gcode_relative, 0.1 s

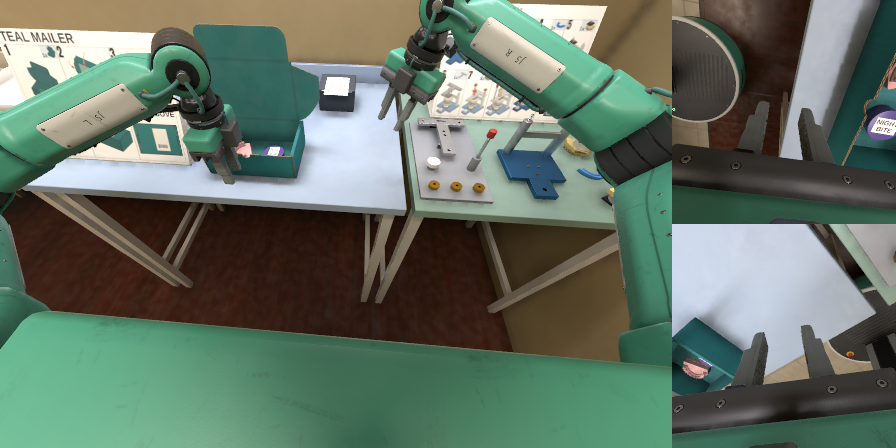R 649 -75 156, 0 25 -97, -58 -79 -21, 36. L 498 262 111, -1 0 -100, 100 -1 -1, 32. Base. Camera 127 7 478, 57 5 -82, 8 -100 0

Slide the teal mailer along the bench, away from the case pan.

T2 G91 G1 X15.1 Y2.5 Z4.4
